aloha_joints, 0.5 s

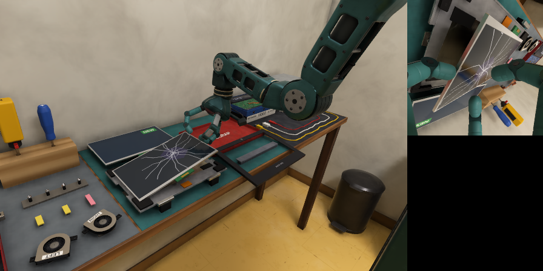R joints 3 11 93 2 -104 -92, 442 80 919, 1 67 -74, 1 74 67, 48, tips 0 -35 137, 27 16 136, -27 16 136. Torso joints 803. Base. Camera -53 534 1269, 64 -62 -45, -67 -74 6
[0.055, 0.192, 1.619, 0.035, -1.814, -1.602, 0.33, 0.000, -0.035, 0.137, 0.027, 0.016, 0.136, -0.027, 0.016, 0.136, 0.803, 0.000, 0.000, 0.000]

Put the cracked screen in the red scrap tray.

[0.084, 0.205, 1.557, 0.361, -1.777, -1.578, 0.29, 0.000, -0.027, 0.136, 0.027, 0.016, 0.137, -0.028, 0.016, 0.137, 0.803, 0.000, 0.000, -0.001]
